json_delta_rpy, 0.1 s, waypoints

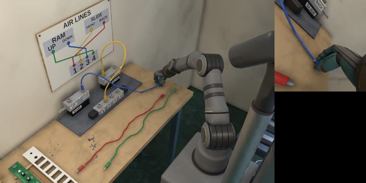R 523 -307 863, -1 -8 -100, 98 -21 0, 13, tips 13 26 105, 18 54 106, 3 50 106. Base. Camera -116 695 1900, 46 -57 -68, -78 -62 0

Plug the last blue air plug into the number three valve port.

{"arm": {"position": {"x": -1.1, "y": 0.8, "z": -2.5}, "rotation": {"roll": 0.1, "pitch": 0.4, "yaw": 0.0}, "grip": 0.10, "thumb": {"thumb_x": 0.0, "thumb_y": 0.0, "thumb_z": -1.0}, "index": {"index_x": 0.0, "index_y": -10.5, "index_z": -0.6}, "middle": {"middle_x": 0.1, "middle_y": -1.0, "middle_z": -0.3}}, "base": {"forward": 0.3, "left": -1.0, "turn_left": 0.0}}
